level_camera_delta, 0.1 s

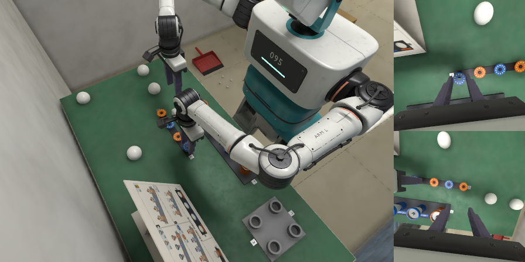R -79 697 641, 1 100 1, -54 0 84, 54. L -24 794 437, -1 100 0, -54 0 84, 39. Base. Camera 848, 1 85 53, 100 -1 0

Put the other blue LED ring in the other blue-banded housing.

R485508481500500501500 L519465500500500500491 B500500500
